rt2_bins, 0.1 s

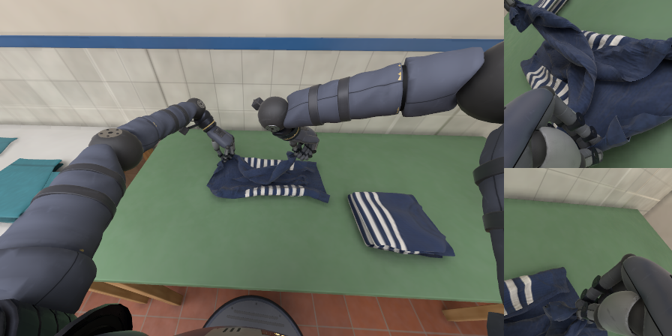R 569 -85 158, 9 -8 -99, 61 -79 11, 0, tips 16 48 124, 21 57 127, 3 48 126, -12 47 122, -27 49 109. L 637 188 40, 0 0 -100, 28 96 0, 0, tips 15 -36 125, 21 -51 126, 5 -52 126, -13 -47 121, -28 -49 109. Head 7 46. Camera 130 10 521, 69 8 -72, 12 -99 0

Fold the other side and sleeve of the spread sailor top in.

0 128 129 129 126 126 143 255 128 128 128 128 128 128 128 128 128 128 128 128 128 128 128 128 128 128 128 128 128 255 128 128 128 128 128 128 128 128 128 128 128 128 128 128 128 128 128
